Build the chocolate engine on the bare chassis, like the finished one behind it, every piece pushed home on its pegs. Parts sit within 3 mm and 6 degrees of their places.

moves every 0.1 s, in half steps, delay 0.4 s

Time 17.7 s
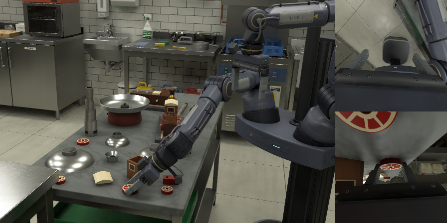C518 R470663531430571503496500400051e549588591 L565580541500600500445500584110e643514548

hold
hold
R501478502 L511504490
R501454502 L520512474
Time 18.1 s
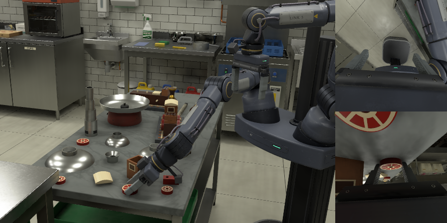C518 R470663531430571503496500400051e549589591 L565580541500600500445500584110e643514548

R503422501 L536522452
R504402504500502500500 L547530438
R513390512500508496500 L557536426
R526398525500514491500 L559538421
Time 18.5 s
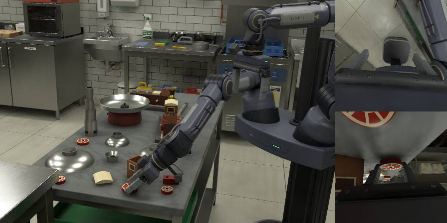C518 R470660531429571503496500400051e549587591 L566581539500600500445500584110e643514548

R554426549496530484500 L559540418
R584460572494546474500e504428529 L560538420
R601490584492556471500 L556536425
R606508585488560468500 L551534429
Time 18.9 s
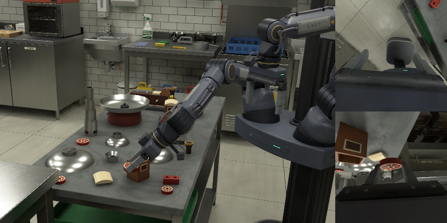C518 R472640532431572505493500400051e549573593 L576588525500600500445500584110e650514546

R608520575486560467500 L539526449
R605522566482562469500 L526516467
R604520550477564473500 L512506485
R599520535474564475500
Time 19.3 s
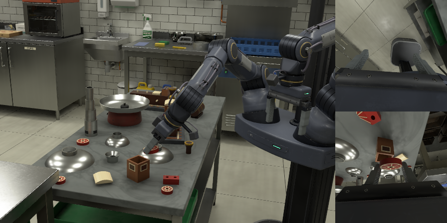C518 R489632547450584521460499408051e551556599 L589597507500600501445500584110e654515544

R594520522470564477500
R584520511470562481500
R573518503468562485500
R562516498465562489500
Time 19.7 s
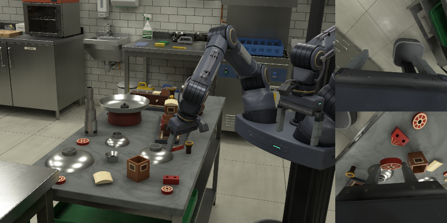C518 R512637559479595523423499436051e551545608 L593600500500600500445500584110e654515543

R545516495465560493500
R531514495467558497500
R516510496473546500500
R507506496479536502500
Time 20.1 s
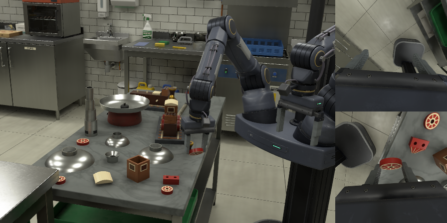C518 R529641561498600505403499477051e551537617 L593600501500600500445500584110e654515543

R501506497484528504500
R497504499485528505500
R493506504481538507500
R488510511474548511500
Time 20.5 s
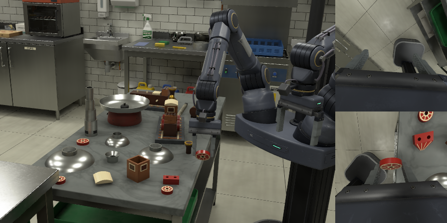C518 R534644559497599483401500516051e553531622 L593600501500600500445500584110e654515543

R480514523472556516500
R472514534471560519500
R463512546473562523500
R456510558476562528500
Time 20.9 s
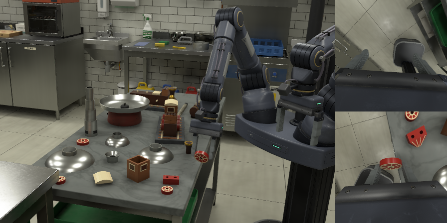C518 R533645559487595472409500542051e558529621 L593600501500600500445500584110e654515543

R452512565481560530500
R456516563485554528500
R466526548489540523500
R480536532494526514500
